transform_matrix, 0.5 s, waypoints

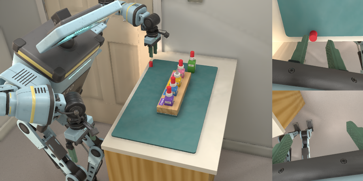R 385 -314 195, 0 0 -100, 0 -100 0, 110. L 277 538 108, 0 0 -100, -11 -99 0, 36. Base. Camera 982 -934 1074, -40 69 -60, 89 45 -6
right matrix: 1.000 -0.001 0.005 0.385 -0.001 -1.000 0.000 -0.314 0.005 0.000 -1.000 0.195; gripper: 0.110
left matrix: 0.994 -0.108 0.001 0.277 -0.108 -0.994 0.001 0.538 0.001 -0.002 -1.000 0.108; gripper: 0.036
base: 0.000 0.000 0.000

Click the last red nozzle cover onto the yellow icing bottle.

right matrix: 1.000 -0.001 0.004 0.385 -0.001 -1.000 0.000 -0.314 0.004 0.000 -1.000 0.195
left matrix: 0.991 0.135 0.003 0.254 0.135 -0.991 -0.001 0.548 0.003 0.001 -1.000 0.073
